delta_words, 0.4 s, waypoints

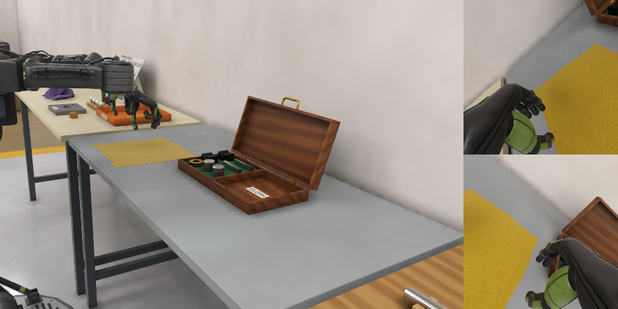R -301 379 1554, 0 100 -1, 85 0 52, 53, tips 15 13 124, 24 80 125, 6 80 125, -10 40 66, -22 39 60. L -431 377 1760, -1 100 -1, -86 -1 -52, 40, tips 15 -19 124, 21 -74 125, 4 -74 125, -12 -75 122, -27 -77 109. Base. Camera 522, 1 29 96, 100 -4 0

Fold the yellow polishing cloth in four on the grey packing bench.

R right 0 tipaway 0 close 1t500500500i500500500m500500500r500500499l500500500 L right 0 tipaway 0t500500500i500500500m500500500r500500500l500500500 B493524494
